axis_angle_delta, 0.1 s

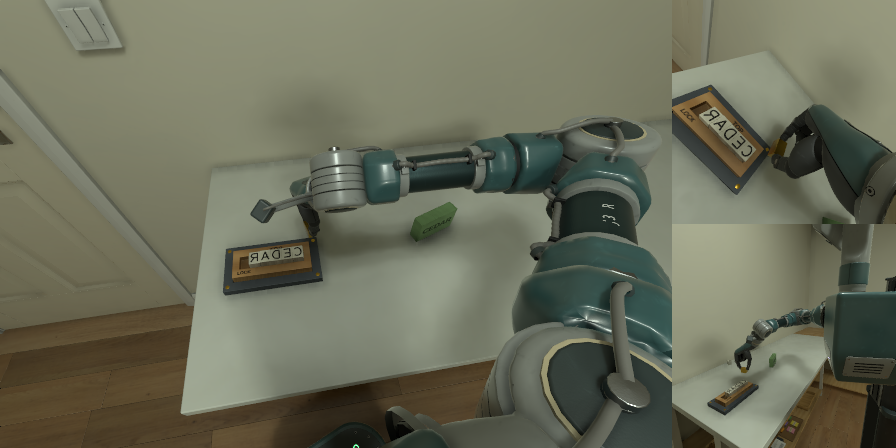R 474 -178 100, -1 -1 -100, 100 -7 -1, 13, tips 15 27 124, 15 64 125, 6 45 63, -10 42 56, -22 42 51. Base. Head -29 52. Camera 119 -42 577, 54 -30 -79, -49 -87 0

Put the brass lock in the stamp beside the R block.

position: 1.3 6.8 -0.1; rotation: 0.01 0.01 -1.00 7.5; gripper: 0.0; thumb: 0.2 1.6 -0.4; index: 0.2 -1.6 -0.5; middle: 0.0 0.0 0.0; ring: -0.1 -0.1 0.1; little: 0.0 0.0 0.0
base: 0.0 0.0 0.0
